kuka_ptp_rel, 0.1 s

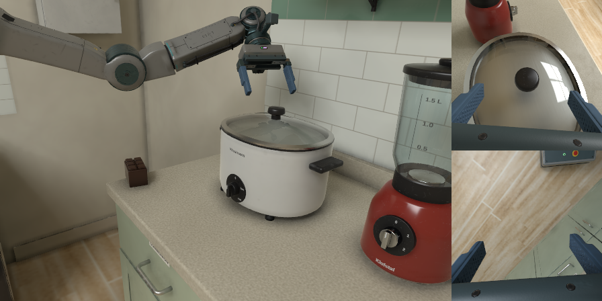R joints -10 146 119 -41 56 -161, 450 -378 1277, 0 0 -100, 0 100 0, 110. L joints 65 31 44 -121 105 -74, 771 465 1173, 29 -63 -72, -91 -42 0, 110. Torso joints 842. Camera 764 -373 1326, -11 93 -36, 99 13 3

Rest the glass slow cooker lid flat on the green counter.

L: PTP_REL {A1 -0.53, A2 -0.57, A3 0.29, A4 -0.15, A5 -0.54, A6 0.21}
L: GRIP(92.0)
